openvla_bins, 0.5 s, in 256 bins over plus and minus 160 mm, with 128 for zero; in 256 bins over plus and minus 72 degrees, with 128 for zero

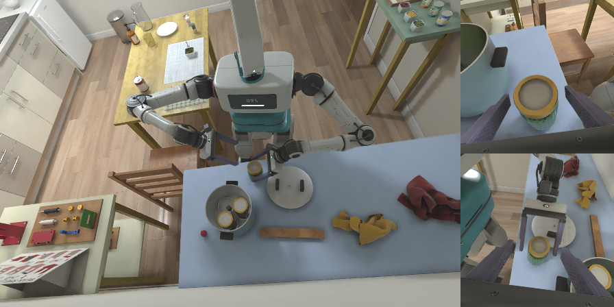R 21 -2 1025, 81 27 52, 0 89 -46, 94. L 121 78 1151, -57 38 73, 1 -89 46, 108. Base. Camera 1161, -19 -46 -87

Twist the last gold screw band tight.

138 131 137 120 104 103 188 133 144 158 128 108 139 215 128 128 128
